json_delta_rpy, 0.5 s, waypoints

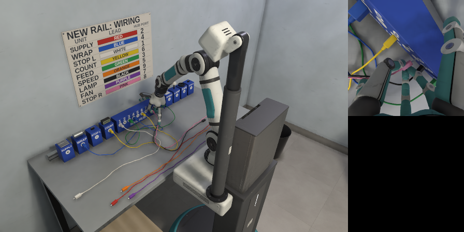R 625 -92 61, 35 1 -94, -11 -99 -6, 10, tips 0 -14 148, 105 -35 135, 5 11 147, -8 10 147, -105 -34 135. Base. Camera -408 811 969, 57 -60 -57, -72 -69 1

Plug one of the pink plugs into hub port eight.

{"arm": {"position": {"x": 1.1, "y": -1.1, "z": 2.7}, "rotation": {"roll": -0.1, "pitch": 0.7, "yaw": 0.4}, "grip": 0.00, "thumb": {"thumb_x": 0.0, "thumb_y": 4.6, "thumb_z": -2.4}, "index": {"index_x": 2.5, "index_y": -0.2, "index_z": -1.4}, "middle": {"middle_x": 0.1, "middle_y": -2.8, "middle_z": -1.1}, "ring": {"ring_x": 2.3, "ring_y": -1.8, "ring_z": -1.3}, "little": {"little_x": 0.1, "little_y": 0.0, "little_z": 0.3}}, "base": {"forward": -0.1, "left": 0.0, "turn_left": 0.0}}
